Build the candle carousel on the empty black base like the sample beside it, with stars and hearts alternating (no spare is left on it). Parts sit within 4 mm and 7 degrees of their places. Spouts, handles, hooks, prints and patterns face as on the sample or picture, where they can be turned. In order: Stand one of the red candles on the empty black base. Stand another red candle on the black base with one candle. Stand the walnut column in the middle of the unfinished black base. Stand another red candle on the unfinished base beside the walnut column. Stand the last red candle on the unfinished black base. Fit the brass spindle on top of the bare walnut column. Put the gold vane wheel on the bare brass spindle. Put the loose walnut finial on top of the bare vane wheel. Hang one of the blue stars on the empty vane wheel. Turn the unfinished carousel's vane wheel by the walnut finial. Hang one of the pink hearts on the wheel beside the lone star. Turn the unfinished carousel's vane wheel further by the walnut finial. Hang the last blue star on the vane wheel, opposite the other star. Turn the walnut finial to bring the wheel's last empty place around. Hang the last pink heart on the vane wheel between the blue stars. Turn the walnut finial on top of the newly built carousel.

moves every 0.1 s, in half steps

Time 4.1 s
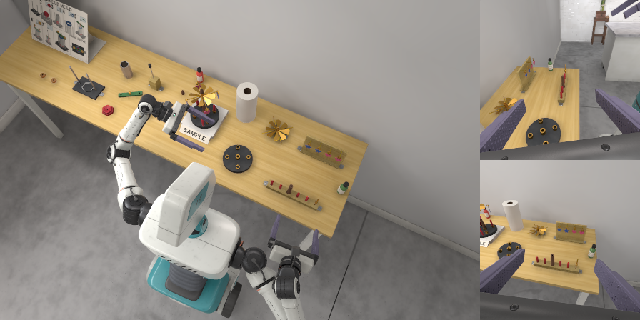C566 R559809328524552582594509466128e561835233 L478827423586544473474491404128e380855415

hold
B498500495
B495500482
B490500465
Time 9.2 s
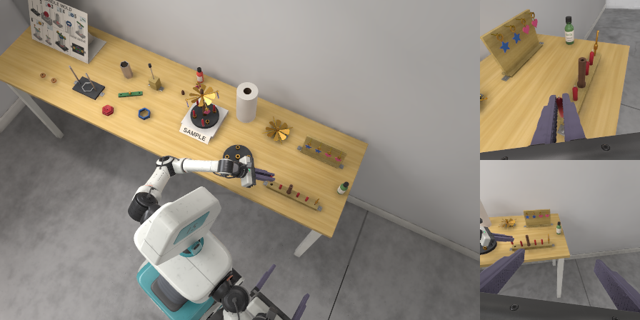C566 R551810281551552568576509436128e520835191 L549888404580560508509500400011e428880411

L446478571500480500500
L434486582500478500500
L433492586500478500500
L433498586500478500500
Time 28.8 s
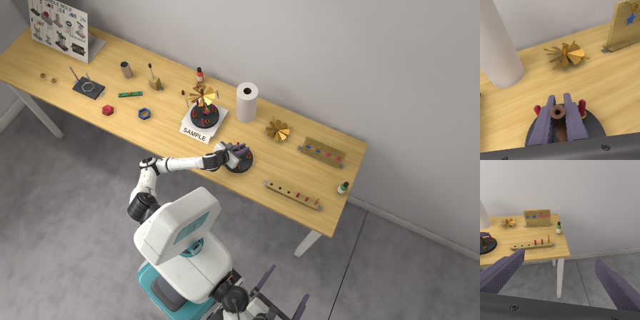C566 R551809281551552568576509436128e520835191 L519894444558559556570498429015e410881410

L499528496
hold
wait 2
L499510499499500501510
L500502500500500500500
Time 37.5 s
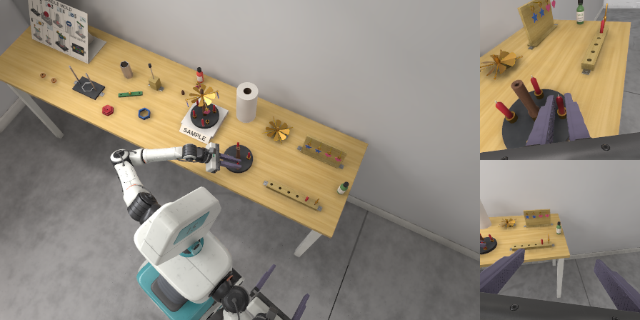C566 R551810281551552568576509436128e520835191 L511895421582558505506500400028e382865411

hold
hold
hold
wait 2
L486482500
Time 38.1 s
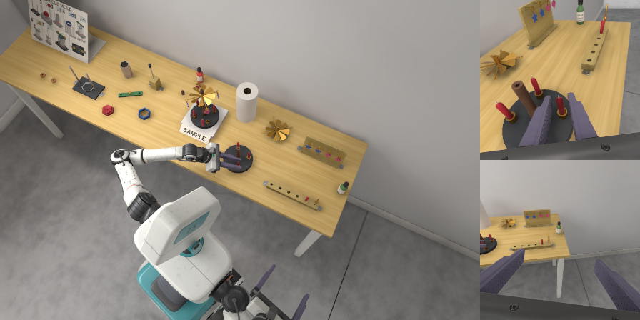C566 R551809281551552568576509436128e520835191 L511894421581558505505500400030e382865411

L473466498
L483464500
L507466502500502500500
L542470501500504500500
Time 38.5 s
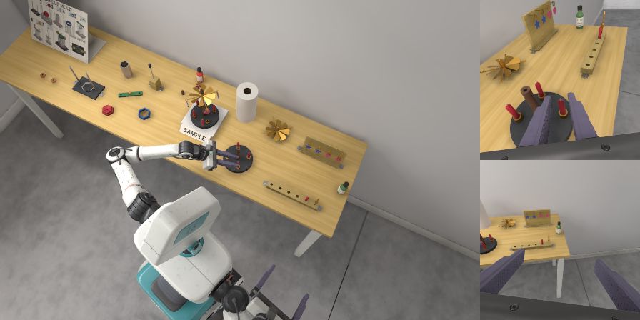C566 R551809281551552568576509436128e520835191 L509887421582558504505500400030e380860412

L574472496500504500500
L592478490500506500500
L599484483500506500500
L600490474500506500500
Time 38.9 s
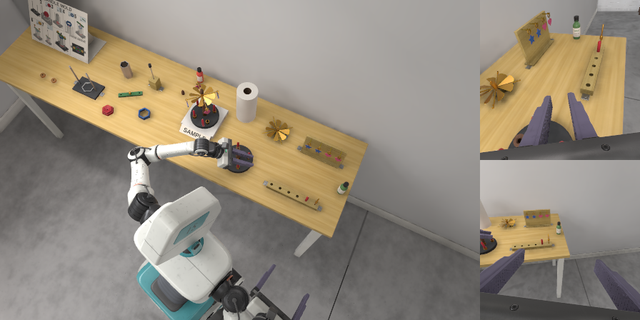C566 R551809281551552568576509436128e520835191 L528882419582558500501500400030e403870417

L597494468500506500500
L596498464501504499500
L593502458501504499500
L590508453500506500500
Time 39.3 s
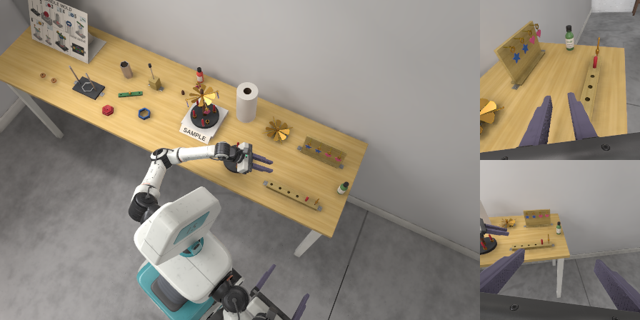C566 R551809281551552568576509436128e520835191 L550881411581558497496500400030e426873416

L588510447499506499500
L583514443500504497500
L579518438501504499500
L577522435500506500500
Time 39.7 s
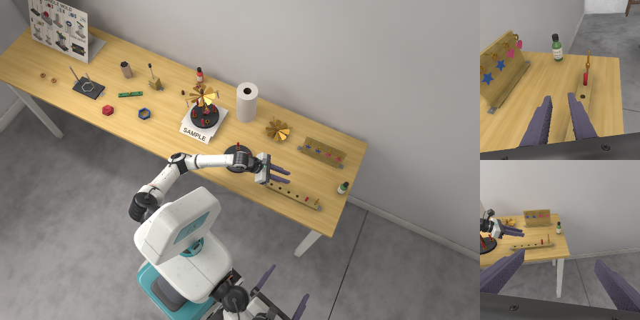C566 R551809281551552568576509436128e520835191 L569884398581558493492500400030e445874411

L572524434499506499500
L567528434499504499500
L560532438499504499500
L546534456
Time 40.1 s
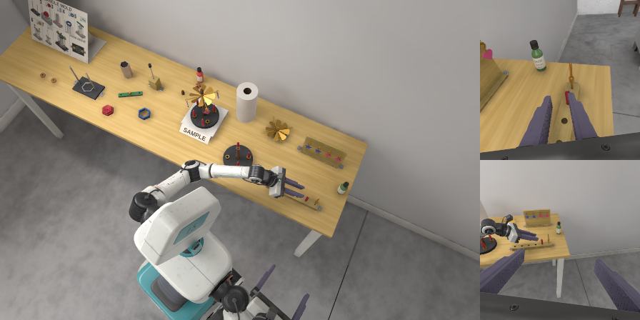C566 R551809281551552568576509436128e520835191 L584890383581558489487500401030e459874402

L536536477501502499500
L527532491
L520524495
L510512499
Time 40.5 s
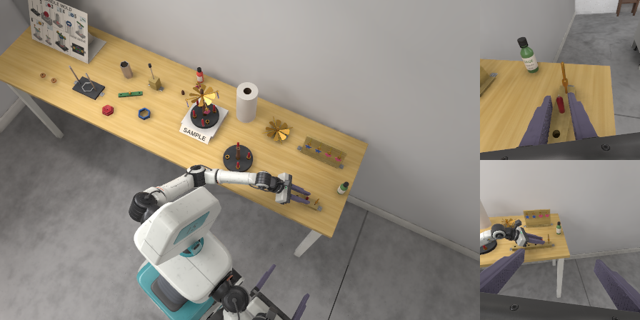C566 R551809281551552568576509436128e520835191 L590897380581557489486500401030e463875397

L501504501
hold
L500500500
L500500500500500500477
hold
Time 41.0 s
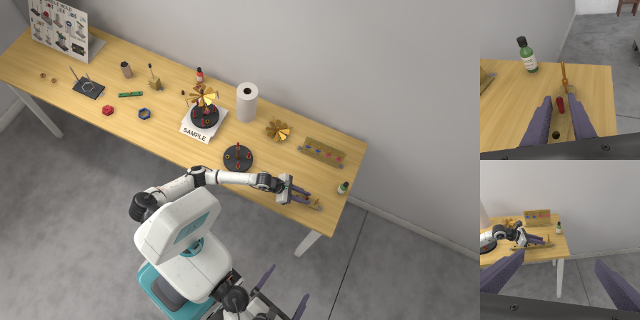C566 R551809281551552568576509436128e520835191 L591898380581557489486500401030e463875397

hold
hold
hold
hold
L500496500
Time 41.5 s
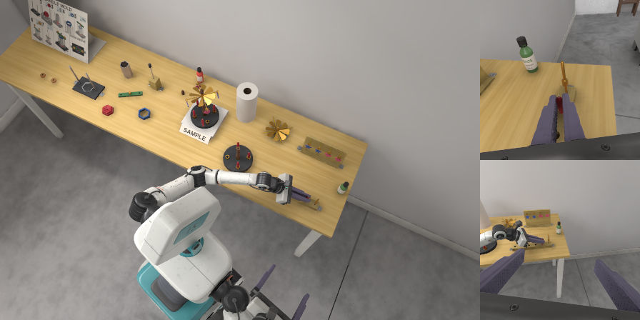C566 R551809281551552568576509436128e520835191 L591898380581557489486500401010e463875397

L500480500
L499462501
L491456503
L479456507499498501500
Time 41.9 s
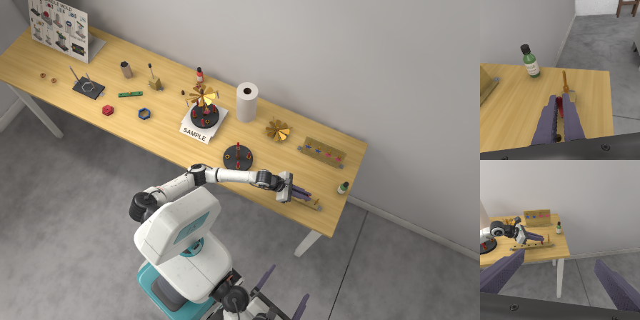C566 R551809281551552568576509436128e520835191 L590891380581557489486500401010e464873399

L454456516499494501500
L430456525500492500500
L417462532500492500500
L413466536500492500500
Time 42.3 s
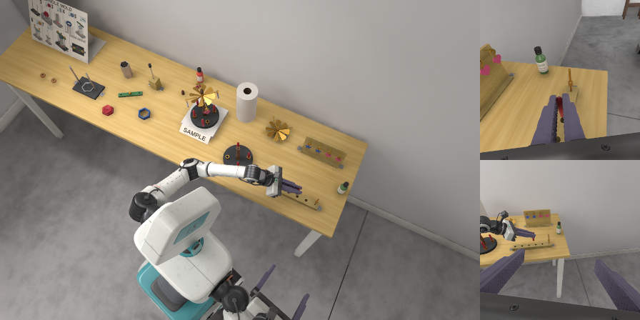C566 R551809281551552568576509436128e520835191 L576881385582557494492500400010e454873406

L413468539500492500500
L413470542499492501500
L411474543499492501500
L411476546501492501500
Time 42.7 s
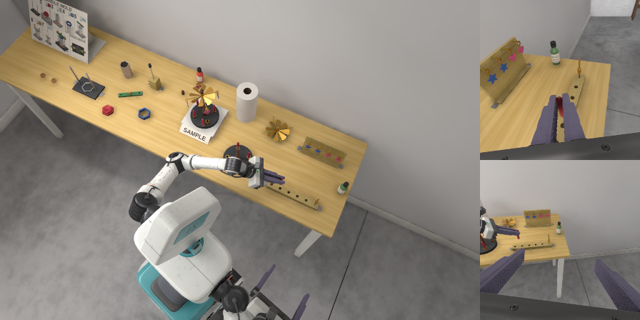C566 R551809281551552568576510436128e520835191 L556874394582557499499500400010e438873414

L411480549500492503500
L412480550499492501500
L414484552500492500500
L414486555500492500500
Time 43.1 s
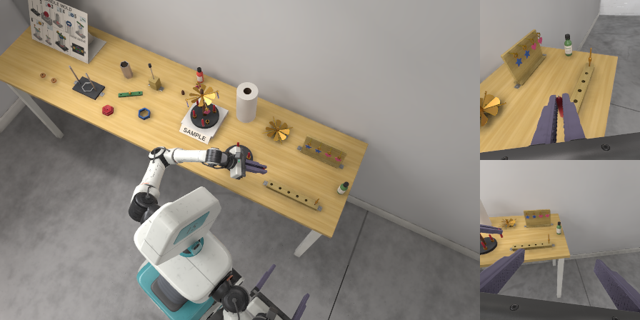C566 R551809281551552568576510436128e520835191 L537870406582557504505500400010e419870418

L415490556499492501500
L415494559499492501500
L416500560500492500500
L419508560501492501500
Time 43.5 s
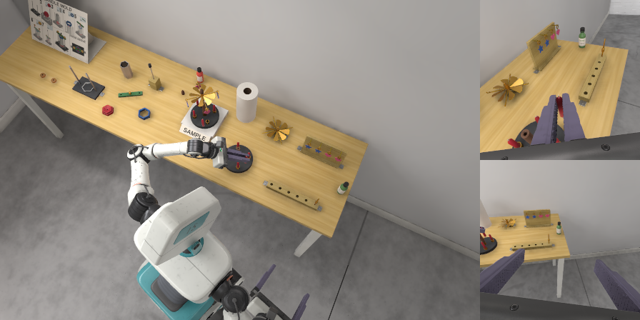C566 R551809281551552568576510436128e520835191 L517868418581557509511500401010e397865417

L424522562501492501500
L429536562500492500500
L441556554500492500500
L457570541500492500500
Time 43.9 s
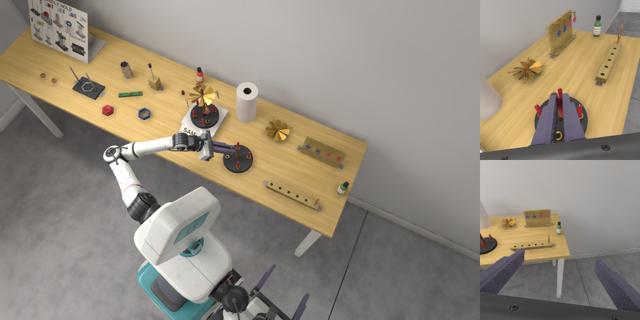C566 R551809281551552568576509436128e520835191 L502876431580558514517500402010e376856411

L475566523500492500500
L488552511
L496530504
hold
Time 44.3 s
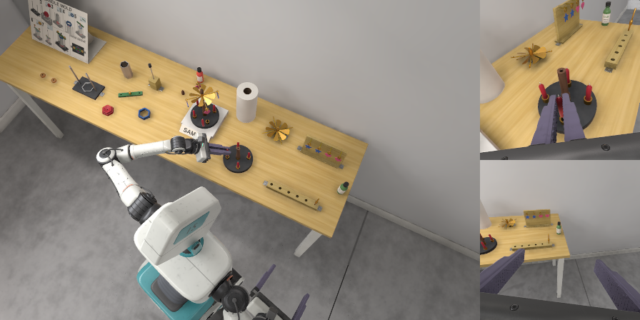C566 R551809281551552568576509436128e520835191 L498887435580557517521500402010e371854408

hold
L501500499500498500500
hold
hold
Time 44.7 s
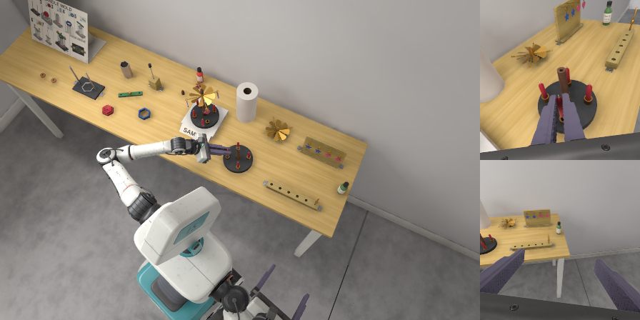C566 R551809281551552568576509436128e520835191 L498888435580558518522500402010e371855408

L500508500
L500516500
L500520500
L500520500
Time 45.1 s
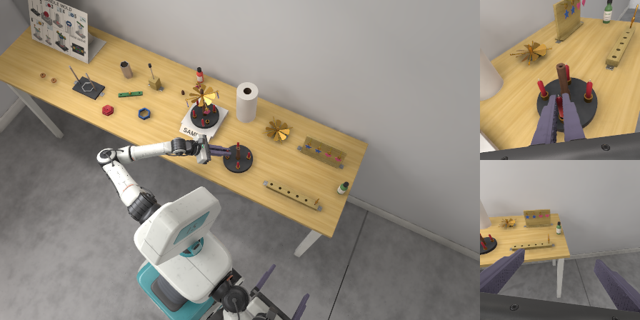C566 R551809281551552568576509436128e520835191 L498891435580558518522500402010e371856407

L500520500
L499524501
L499528501498500504500
L497528500
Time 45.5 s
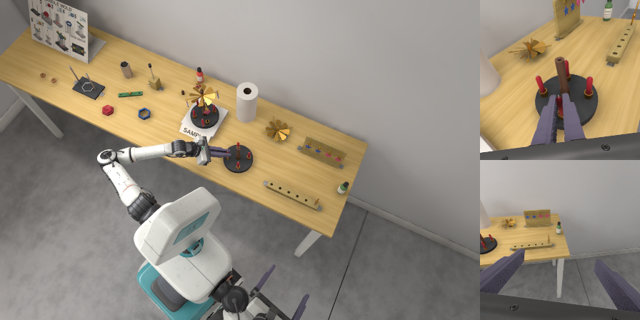C566 R551809281551552568576509436128e520835191 L498894435580557518521500402010e371857407

L497522500498500504500
hold
hold
L499510501499500501520
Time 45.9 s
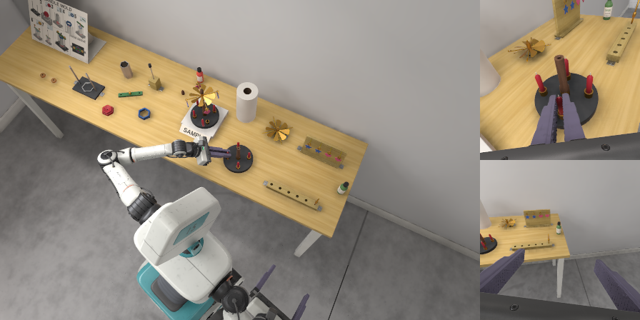C566 R551810281551552568576509436128e520835191 L498894435580557518521500402010e371858407

L500502500500500500500
L500500500
hold
hold
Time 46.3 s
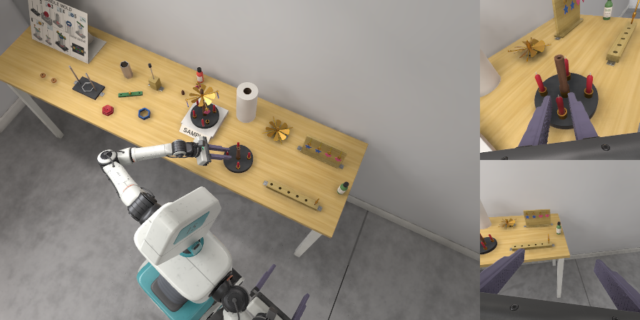C566 R551809281551552568576509436128e520835191 L498894435580557518521500402030e371857406

hold
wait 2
L484480498
L470460492
L475454482500504500500
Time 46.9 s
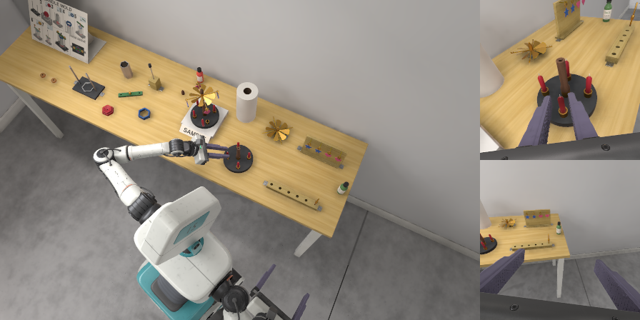C566 R551809281551552568576509436128e520835191 L495890434580557518521500402030e368850406

L492454474500506500500
L525456462500508500500e517524509
L556462452500510500500e553592521
L578472448499510499500
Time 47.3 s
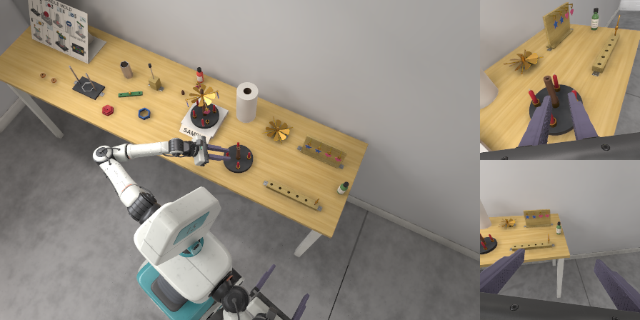C566 R551809281551552568576509436128e520835191 L500881426581557513516500401030e371853408

L586482445499510499500
L590488447500510500500
L592492448500512500500
L590496450500512500500
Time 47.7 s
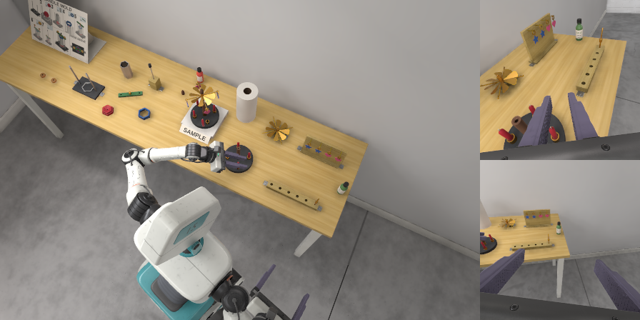C566 R551809281551552568576509436128e520835191 L520877414582557506507500400030e397870414

L590500450500510500500
L592504451501510499500
L592506451500510497500
L590510453499510499500
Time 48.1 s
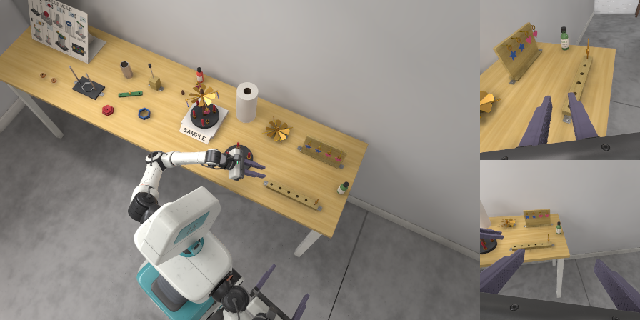C566 R551809281551552568576509436128e520835191 L540878403582557499499500400030e420876415

L592512454500512500500
L592514454500512500500
L590514455499510499500
L590516455500510497500
